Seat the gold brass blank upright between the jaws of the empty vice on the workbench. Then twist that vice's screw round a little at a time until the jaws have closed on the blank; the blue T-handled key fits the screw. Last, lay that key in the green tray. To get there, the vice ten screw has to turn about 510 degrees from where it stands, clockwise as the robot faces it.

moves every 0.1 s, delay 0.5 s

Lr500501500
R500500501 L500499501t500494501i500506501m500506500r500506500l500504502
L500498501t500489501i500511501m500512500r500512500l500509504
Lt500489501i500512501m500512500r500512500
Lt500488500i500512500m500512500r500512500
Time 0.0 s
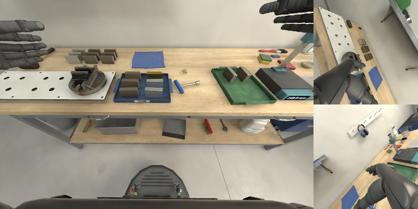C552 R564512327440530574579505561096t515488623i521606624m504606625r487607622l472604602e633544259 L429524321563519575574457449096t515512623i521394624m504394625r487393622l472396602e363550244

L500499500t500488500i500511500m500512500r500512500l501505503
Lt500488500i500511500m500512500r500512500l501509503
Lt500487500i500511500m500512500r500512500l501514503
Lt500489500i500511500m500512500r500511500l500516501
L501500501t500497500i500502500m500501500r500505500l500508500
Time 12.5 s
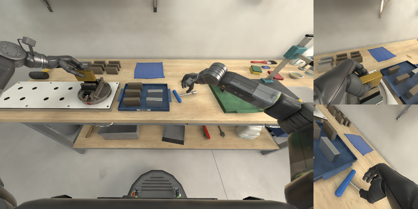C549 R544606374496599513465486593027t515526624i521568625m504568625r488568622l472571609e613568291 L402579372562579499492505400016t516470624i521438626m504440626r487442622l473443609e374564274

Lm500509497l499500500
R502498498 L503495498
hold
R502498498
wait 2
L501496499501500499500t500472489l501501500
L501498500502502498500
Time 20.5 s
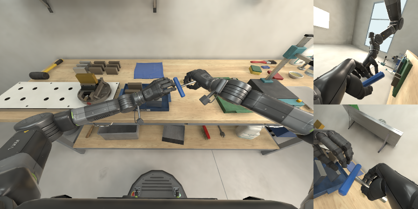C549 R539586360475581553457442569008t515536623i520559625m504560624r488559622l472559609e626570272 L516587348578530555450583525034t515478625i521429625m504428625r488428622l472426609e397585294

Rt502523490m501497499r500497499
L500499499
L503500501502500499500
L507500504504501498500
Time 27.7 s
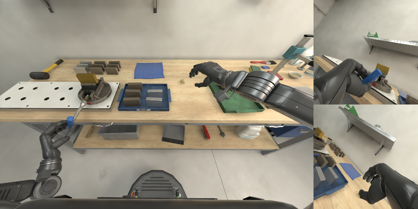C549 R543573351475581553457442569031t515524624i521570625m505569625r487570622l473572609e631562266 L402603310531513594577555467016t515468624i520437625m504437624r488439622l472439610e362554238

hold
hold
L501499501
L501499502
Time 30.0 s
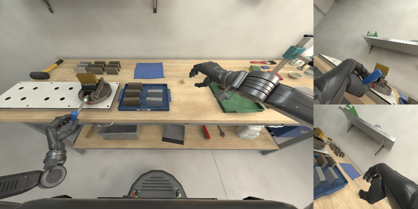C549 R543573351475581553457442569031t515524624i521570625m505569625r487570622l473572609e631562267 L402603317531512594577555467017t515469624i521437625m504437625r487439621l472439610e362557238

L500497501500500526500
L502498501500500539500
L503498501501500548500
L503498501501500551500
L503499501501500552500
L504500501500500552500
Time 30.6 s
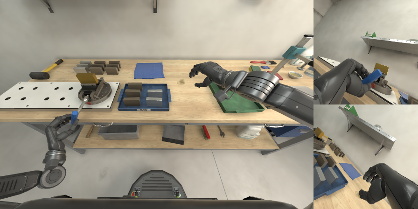C549 R543573351475581553457442569031t515524624i521570625m505569625r487570622l473572609e631562266 L402603317530515594572561467017t514469624i521437625m504437625r487439621l472439610e362556238

L504500501500500552500
L503501501500500551500
L502502501501501552500
L502502501500501552500
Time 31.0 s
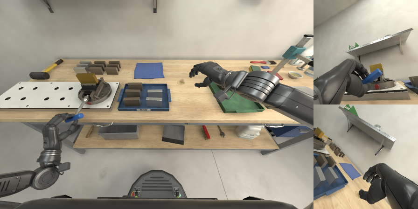C549 R543573351475581553457442569031t515524624i521570625m505569625r487570622l473572609e631562267 L403603317514531594516593467017t515469624i521437625m504437625r487439621l472439610e362549240

L502502501500500552500
L501503501500500552500
L500503501500500553500e506478507
L500503501500500552500
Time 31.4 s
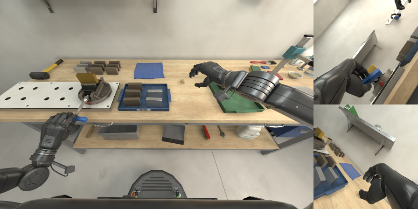C549 R543573351475581553457442569031t515524624i521570625m505569625r487570622l473572609e631562267 L403603317493533594458585467017t515469624i521437625m504437625r487439621l472439610e363542241

L499503501500500552500
L498503501500500552500e504490507
L498502501499500548500
L498502501499500538500
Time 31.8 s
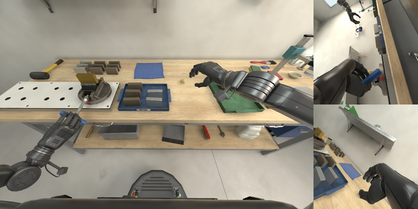C549 R543573351475581553457442569031t515524624i521570625m505569625r487570622l473572609e631562267 L403604317473519594412535468016t515469624i521437626m504437625r487439621l472439610e365532243

L499501501499500527500
L499500501500500514500
hold
hold
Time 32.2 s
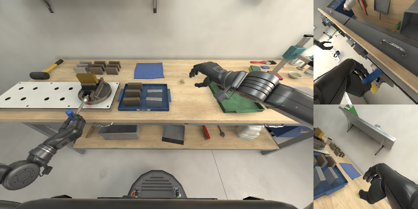C549 R543573351475581553457442569031t515524624i521570625m505569625r487570622l473572609e631563267 L403604317467495594411467467016t515468624i521437626m504437625r487439621l472439610e367527246

hold
L500501502504502493500t499485495i499509497m500502499r501503499
L500502502509504486500t500499500i500501500m500501500r500501500
L500503502508503486500t500501500i500499500m500499500r500499500l500499500
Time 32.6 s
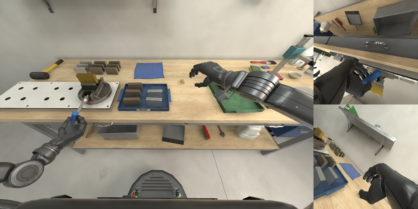C549 R543573351475581553457442569031t515524624i521570625m505569625r487570622l473572609e631562266 L403604317472483594431435468016t515469624i521437626m504437625r487439621l472439610e367527247

L500503501505501489500t500501500i500498500m500498500r500499500l500498500
L501502502503500492500t500501500i500498500m500497500r500498500l500497500
L501502501503501492500t500502500i500498500m500497500r500497500l500496500
L501502501503501492500t500507500i500494500m500494500r500492500l501491500
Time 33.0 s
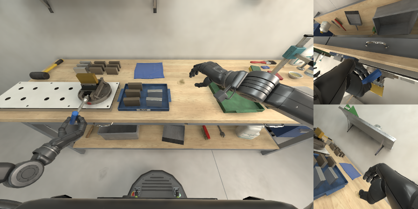C549 R543573351475581553457442569031t515524624i521570625m505569625r487570622l473572609e631562266 L402605317472482594429437467017t515469624i521437626m504437625r487439621l472439610e366528247

L501503499502501492500t500507499l500491500
L501502495501500495500t500505500i500497500
L500501489500500495500t500501500
L501500484500501484500r500499500
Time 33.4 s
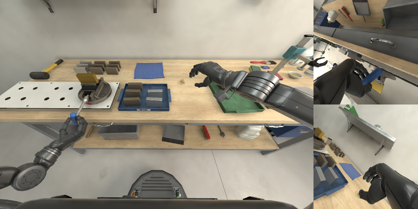C549 R543573351475581553457442569031t515524624i521570625m505569625r487570622l473572609e631562266 L403606317471479593419453464021t515471624i521434626m504435625r487437621l472437610e365535244

L501499481500502470500
L501498486500503456500
L501497493500504446500
L501496498500505440500
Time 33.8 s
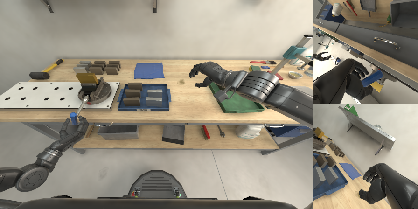C549 R543573351475581553457442569031t515524624i521570625m505569625r487570622l473572609e631562266 L403607317470479593415463464034t515478624i521429626m504429625r487430621l473427610e364538243

L500496500500505440500
L499496500500505439500
L499496500499504439500
L498497500499504440500
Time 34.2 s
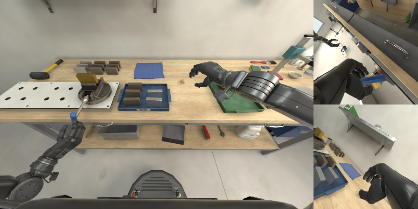C549 R543573351475581553457442569031t515524624i521570625m505569625r487570622l473572609e631562266 L402607310466491594406497466033t515477624i521429626m504429625r487429621l472427610e363539243

L497498501500505439500
L497498501500505439500
L497499501499505439500
L497499502499504439500
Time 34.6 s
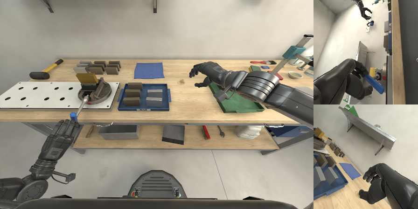C549 R543573351475581553457442569031t515524624i521570625m505569625r487570622l473572609e631562266 L403607309477517596434570472033t515477624i521429626m504429625r487429621l472427610e362547240

L498500504500504440500
L498500511500504448500
L499499517500503459500
L500498518499502476500
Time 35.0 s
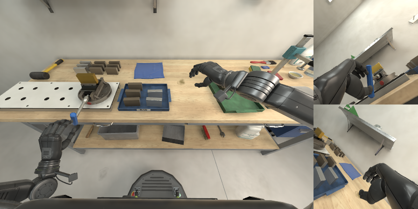C549 R543573351475581553457442569031t515524624i521570625m505569625r487570622l473572609e631562266 L402606309504527596508596473033t515477624i521429626m504429625r487429621l472427610e362555238

L500498515t500497500i500504499m500502500r500502500l500502500
L500498509t500492500i500510499m500508500r500508500l500508500
L500499503500499502500t500488500i500513500m500511500r500512500l500511500
L501499500499499503500t500489500m500511500r500512500l500512500
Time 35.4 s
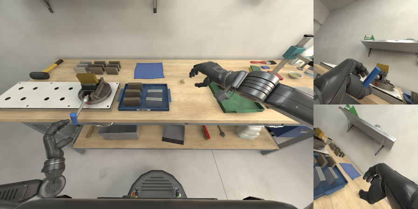C549 R543573351475581553457442569031t515524624i521570625m505569625r487570622l473572609e631562267 L402606311528513595574560470033t515477624i521429626m504429625r487429621l472427610e362560237

L501499500499500503500t500499499i499499499m500498500r500501500l500503500
L501499500499500503500t501487495i499504497m500499498r501502499
L501499501499500504500t502476490i499509495m500501497r501500499
L501497501498499512500t502474489i500513495m500505497r501505498
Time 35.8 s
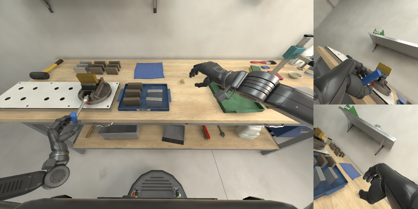C549 R543573351475581553457442569031t515524624i521570625m505569625r487570622l473572609e631562266 L402605317532507595585543468027t515475624i521433625m504431625r487431621l472429610e363561237

L501494500498499522500t502474490i499517495m500508498
L502493500498499535500t501476491i499518494l500502499
L503494500497499545500
L504495501497498551500
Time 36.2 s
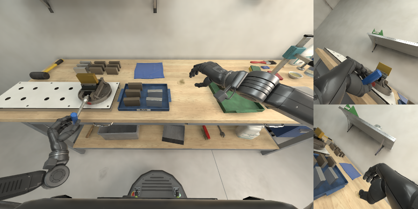C549 R543573351475581553457442569031t515524624i521570625m505569625r487570622l473572609e631562266 L402605317531509595583546468019t516470624i521436625m504435625r487436622l472437610e363560237

L504496501498499552500t499475490r500501500l500501500
L504497501499500552500
L503499501500500552500
L503500501500500552500
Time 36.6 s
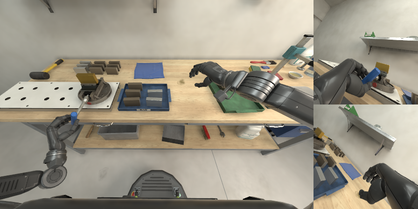C549 R543573351475581553457442569031t515524624i521570625m505569625r487570622l473572609e631562266 L402604317525520595567567468016t518467623i520436625m504437625r488439621l472437609e362557238

L502501501500500552500t498475490m501505498r500502499
L502502501501500552500e502478509
L502502501501500551500
L501502501500500552500t497475490r500501500
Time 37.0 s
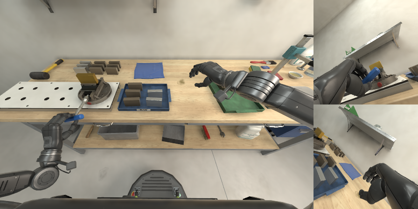C549 R543573351475581553457442569031t515524624i521570625m505569625r487570622l473572609e631562266 L403603317503534594506594466016t518468624i520436625m504438625r488439621l472439609e362549240

L501502501500500553500
L500503501500500553500
L499502501500500552500
L499502501500500552500t496475490r500502499
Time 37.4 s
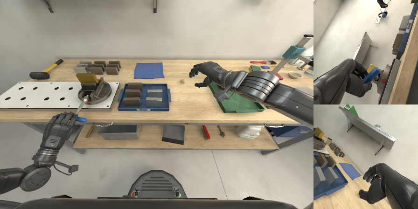C549 R543573351475581553457442569031t515524624i521570625m505569625r487570622l473572609e631562267 L403604317479527594442574466016t518468624i520436625m504437625r488439621l472439609e363542242

L498501501500500550500
L498501501500500542500
L498500501500500531500e503494507
L499499501500500517500
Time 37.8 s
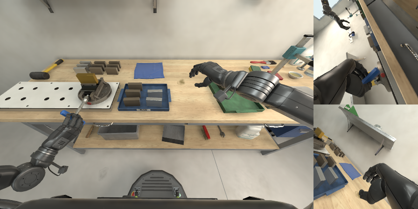C549 R543573351475581553457442569031t515524624i521570625m505569625r487570622l473572609e631563266 L403604317467506594407516466016t517468624i520436625m504437625r488439621l472439609e364535245

hold
Lt496476490r500502500
hold
hold
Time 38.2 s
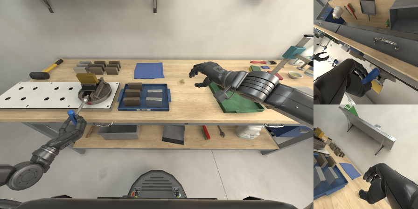C549 R543573351475581553457442569031t515524624i521570625m505569625r487570622l473572609e631563266 L402605317471483594418453466016t517468624i520436625m504437625r487439621l472439609e366530246

L501500501501500497500t497482493i500514496m500505498
L501501501502500494500t499494498i500505499m500502499r500501500
L501502501503500492500t501500500i500499500m500499500r500500499l500499500
L500502500503500492500t501501500i500498500r500499500l500498500
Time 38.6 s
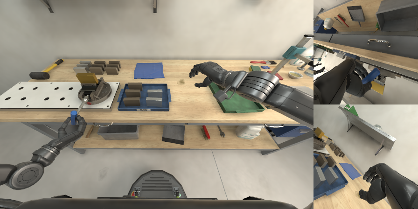C549 R543573351475581553457442569031t515524624i521570625m505569625r487570622l473572609e631562266 L402604317474479594426442466016t516468623i520436625m504437625r487438621l472439609e366529248

L501503500503500492500t500501500i500497500m500498500r500498500l500497500
L501503500502500492500t499502500i500498500m500497500r500497500l500497500
L501503501502500492500t499506500i500495500m500494500r500492500l500493500
L501502500502501492500t499507500i500496500l500491500
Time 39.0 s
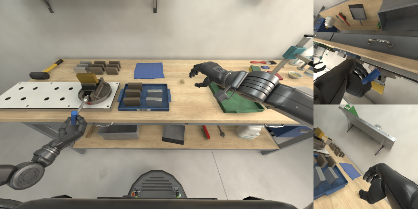C549 R543573351475581553457442569031t515524624i521570625m505569625r487570622l473572609e631562266 L402605317473479594424445466017t516469624i520436625m504437625r487438622l472439609e366531247

L501501495502501495500t499505500i501497500l500492500
L500501489501500495500
L501501484500501484500
L501500481500502470500
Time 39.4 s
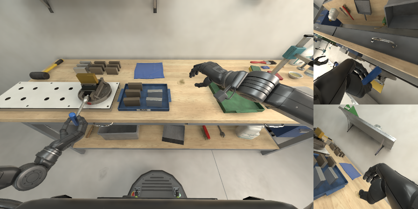C549 R543573351475581553457442569031t515524624i521570625m505569625r487570622l473572609e631562266 L402606317471478593418456464022t516471624i520433626m504434625r487436622l473436609e364535246

L501498486500503455500
L501496493500504446500
L500496498500505441500
L500496500499505440500
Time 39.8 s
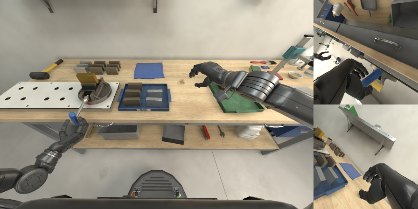C549 R543573351475581553457442569031t515524624i521570625m505569625r487570622l473572609e631562266 L403607315469479593414464463033t515477624i521429626m504429625r487429622l473427609e364538245

L499496500499505439500
L499496500500505439500
L498497500500504440500
L498498501499504439500
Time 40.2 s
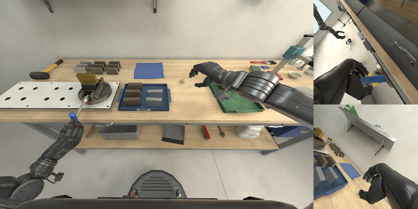C549 R543573351475581553457442569031t515524624i521570625m505569625r487570622l473572609e631563267 L403607310466498594407517467033t515477624i521429626m504429625r487429622l473427609e363541244

L497498501499505439500
L497499501500505439500
L497499502500505439500
L498500504500504441500
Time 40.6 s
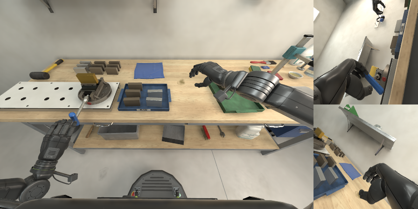C549 R543573351475581553457442569031t515524624i521570625m505569625r487570622l473572609e631563266 L403607309483522596450582472033t515477624i521429626m504429625r487429622l473427609e362549240

L498500511499504448500
L499499517499503460500
L499498518499502476500
L500498515t500498501i500504500m500502501r501503500l500503500
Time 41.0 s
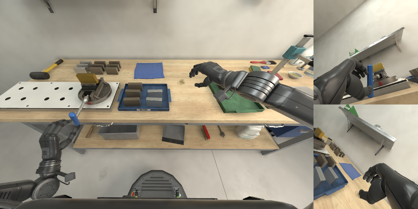C549 R543573351475581553457442569031t515524624i521570625m505569625r487570622l473572609e631562266 L402606310511525596529592472033t515477624i521429626m504429625r487429622l473427609e362556238

L500499509t500492501i500509500m500508501r501509500l500509500
L501499504500499502500t500489500i500513500m500512500r500512500l500512500
L501499500499499503500t500490500i500507500m500509500r500508500l500509500
L501498500499500503500t501494498i500503499m500500499l500504500
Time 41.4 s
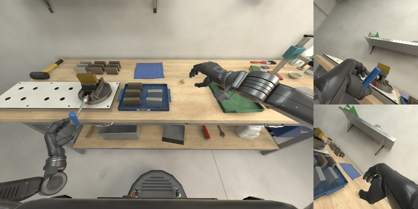C549 R543573351475581553457442569031t515524624i521570625m505569625r487570622l473572609e631563267 L402606314531508595583546469033t515477624i521429626m504429625r487429622l473427609e362561237

L501498500499500503500t502483494i499508496m500501497r500503499
L501498500499500504500t503473489i499514494m500505496r500504498
L501496500498499512500t502473489i499515494
L501495500498499523500t502473489i499518494m501508498l500502500
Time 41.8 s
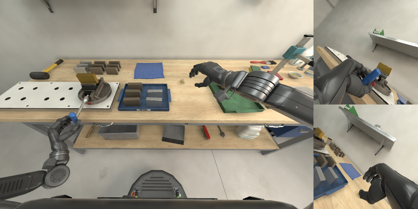C549 R543573351475581553457442569031t515524624i521570625m505569625r487570622l473572609e631563266 L402605317531507595585543469020t515471625i521436626m504436626r488436622l473435609e363561237

L502494501498499536500r501504499
L503494501498499546500r501503499
L504494501498499551500t500474489m500507497
L504496501498499553500
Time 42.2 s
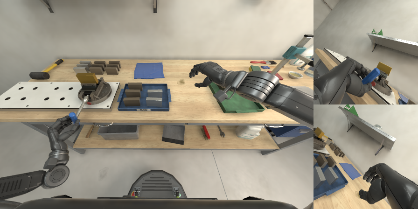C549 R543573351475581553457442569031t515524624i521570625m505569625r487570622l473572609e631562266 L402605317531510595583547468017t516469624i521436625m504437625r487439622l473439609e362560237

L504498501499499554500
L503500501500500553500
L503501501500500553500
L503501501500500553500t498474489i501519493e503479510
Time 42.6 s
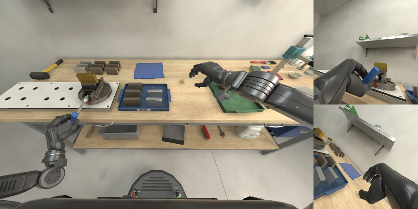C549 R543573351475581553457442569031t515524624i521570625m505569625r487570622l473572609e631563267 L402604317521526594554578467016t517468624i520436626m504438625r488441621l473440609e362555238

L502502501500500554500
L502502501500500554500
L501503501501500553500
L500503501500500552500
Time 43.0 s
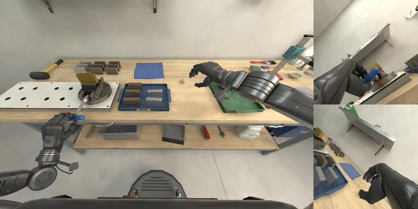C549 R543573351475581553457442569031t515524624i521570625m505569625r487570622l473572609e631562266 L403603317496534594487593466016t518468624i520436626m504438625r488441621l473440609e362548240

L499503501500500553500t497473489i498518494m500506498
L499502501500500552500e506481510
L499502501500500545500
L499501501500500537500
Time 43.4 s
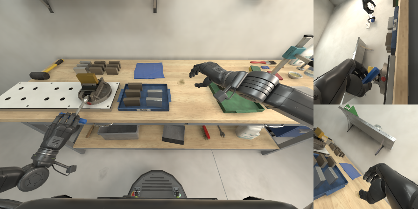C549 R543573351475581553457442569031t515524624i521570625m505569625r487570622l473572609e631563266 L403604317474522594427559466016t517468624i522436625m504438625r488441621l473440609e364539244

L498500501500500529500
L498500501500500524500t495475490i500520493
L498500501500500521500
L498500501500499519500t492476489i501522492r500501500
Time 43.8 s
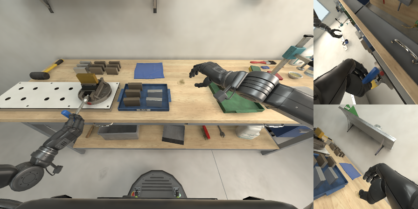C549 R543573351475581553457442569031t515524624i521570625m505569625r487570622l473572609e631563267 L403604317466498594406495466016t517468624i520436626m504438625r488441621l473440609e365532247

L498500501500499518500
L498500501500499517500
L498499501500499516500t490476490i501521493m501505498r500501500
L498499501500499514500
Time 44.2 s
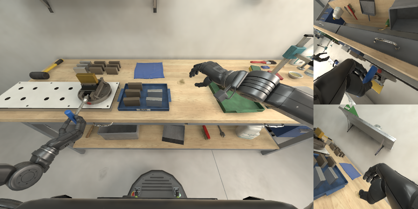C549 R543573351475581553457442569031t515524624i521570625m505569625r487570622l473572609e631562266 L403604317472482594419453467015t520467624i519434626m504439625r488442620l473440609e366529249

L498500501500499509500t488476490i501520493m501504498
hold
Lt486476489r500501500
hold
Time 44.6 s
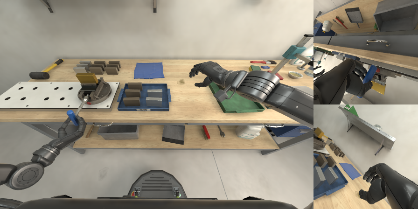C549 R543573351475581553457442569031t515524624i521570625m505569625r487570622l473572609e631562266 L403604317476477594430436467015t520467623i520434626m504439625r488443620l473440609e366529249

hold
L499500501501499484500t495489496i501511497m500502499e499503500
L500501501501499469500t501500500i500501500m500501500r500499500
L500502501502500471500t501501500i500499500m500499500r500498500l500499500
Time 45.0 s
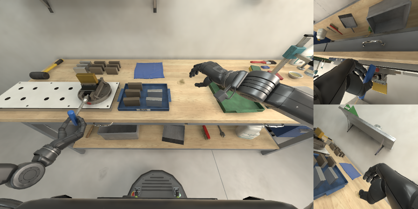C549 R543573351475581553457442569031t515524624i521570625m505569625r487570622l473572609e631562267 L403604317479474594439429466015t521466623i520432626m504439625r488444620l473440609e367529249

L500503501502500483500t501501500i499497500m500499500r500498500l500498500
L500502501503500490500t499501500i500497500m500498500r500497500l500497500
L501502501503500492500t499502500i500497500m500497500r500497500l500496500
L501503501502500492500t497508501i500495500m500492500r500491500l500489500
L501503500502501493500t496507501i500498500r500490501
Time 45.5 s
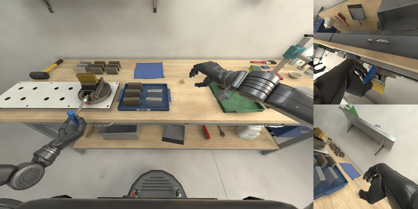C549 R543573351475581553457442569031t515524624i521570625m505569625r487570622l473572609e631562266 L402605317472479594422448466018t521468624i521433626m504438625r488444620l473440609e366530249

L500502495502501495500t495506500i501501499r500490501l500492500
L500501489501500494500
L501500483500501484500
L502499481500502470500t499501500i500501500
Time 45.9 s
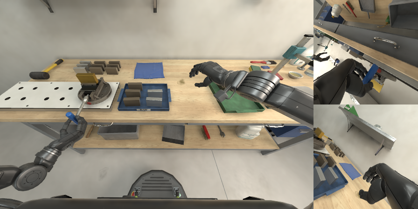C549 R543573351475581553457442569031t515524624i521570625m505569625r487570622l473572609e631562266 L402606318470480593415462464023t521470624i520429626m504435625r488441620l473437609e365535247

L501498486500503456500r500499500
L501496493500504445500t499500500
L500496498500505441500
L500496500499505440500
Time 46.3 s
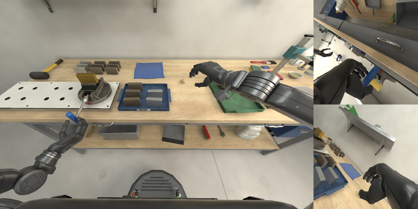C549 R543573351475581553457442569031t515524624i521570625m505569625r487570622l473572609e631562266 L402607315468481593411471464033t516477624i521428625m504429625r488430621l473427609e364538246

L499496500499505439500
L498496501500505440500
L498497501500504440500
L497498500499504440500
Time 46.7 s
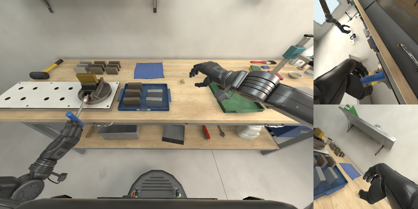C549 R543573351475581553457442569031t515524624i521570625m505569625r487570622l473572609e631562266 L403607310468503595410532469033t516477624i521429625m504429625r488429621l473427609e363541244

L497499500499505439500
L497499501500505439500
L497499502500504439500
L498500504499504440500
